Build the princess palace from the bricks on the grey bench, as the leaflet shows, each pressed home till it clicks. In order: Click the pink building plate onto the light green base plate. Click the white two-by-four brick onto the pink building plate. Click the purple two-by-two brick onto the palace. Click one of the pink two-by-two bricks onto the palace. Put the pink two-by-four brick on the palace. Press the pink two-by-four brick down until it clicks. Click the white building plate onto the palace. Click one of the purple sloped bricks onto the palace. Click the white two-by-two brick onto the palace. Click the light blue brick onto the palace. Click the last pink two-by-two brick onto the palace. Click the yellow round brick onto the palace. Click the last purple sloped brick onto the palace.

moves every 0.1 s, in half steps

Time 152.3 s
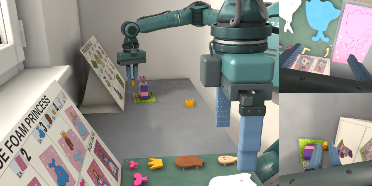C518 R493585546500600500407500463015e566521563 L531548341499600500496500400110e598499307

R534480587502534500500e546502518
R532484578500530500500
R526494563500522498500
R517506545500514498500
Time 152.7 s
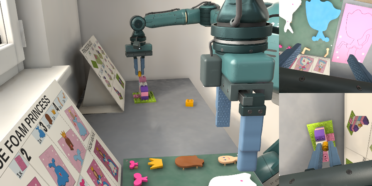C518 R500581564500600500401500487015e575522567 L531548341499600500496500400110e598499307

R510512526502508500500
R504512511
R502508502
R500504500500500500500
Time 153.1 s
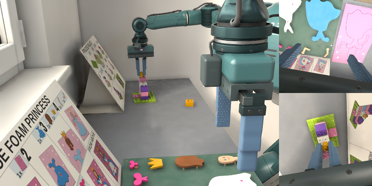C518 R502584569500600500400500492015e577523567 L531548341499600500496500400110e598499307

hold
hold
R498512500
R498524498
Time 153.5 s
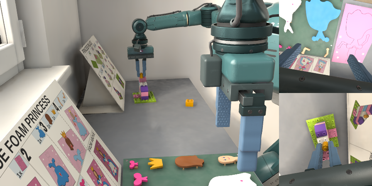C518 R502586568500600500400500492015e576523567 L531548341499600500496500400110e598499307

R500528498
R502526500
R500518500
R500510500
